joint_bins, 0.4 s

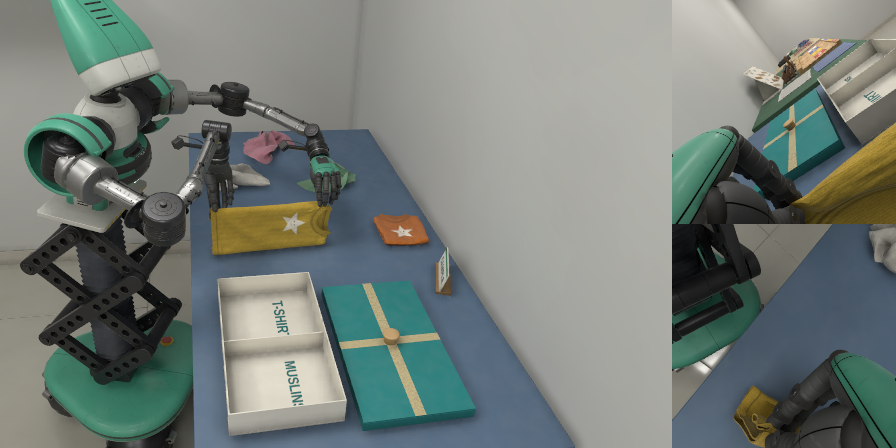R joints 82 23 -73 118 83 -102 -21, 336 -13 145, 21 -50 -84, -32 78 -54, 0, tips 15 38 125, 21 53 126, 5 53 127, -13 47 122, -28 49 109. L joints 85 47 -84 78 137 -40 -64, 618 101 142, 18 -42 -89, -36 81 -46, 0, tips 16 -38 125, 22 -52 126, 7 -53 126, -13 -47 122, -28 -49 110. Torso joints 230. Base. Camera 823 -1391 990, -9 85 -52, 99 15 7

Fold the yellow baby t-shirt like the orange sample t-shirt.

139 131 120 129 132 130 129 0 128 128 128 128 128 128 128 128 128 128 128 128 128 128 128 125 126 132 128 132 131 124 0 128 128 128 128 128 128 128 128 128 128 128 128 128 128 128 128 128 128 128
